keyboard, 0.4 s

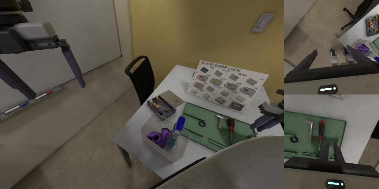R 627 491 258, -1 100 0, 87 1 -49, 18. L -266 190 233, 0 100 0, 92 0 39, 128. Base. Head -23 43. Camera 597, 0 68 73, 100 0 0

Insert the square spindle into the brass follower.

R> d26 f12 s11 e1
